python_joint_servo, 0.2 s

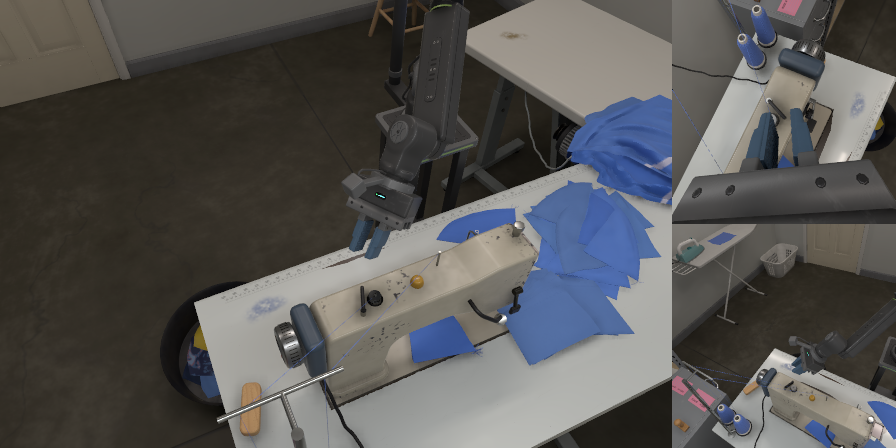R joints -57 14 112 -49 20 -115, 351 389 326, 57 38 -73, 55 -83 0, 17. Camera 571 818 973, -23 -59 -77, -92 39 -2
arm.servo_j([-0.991, 0.245, 1.948, -0.862, 0.357, -2.007])
arm.gripper.move(0.017)

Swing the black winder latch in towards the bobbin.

arm.servo_j([-1.031, 0.146, 1.985, -0.770, 0.429, -2.082])
arm.gripper.move(0.057)
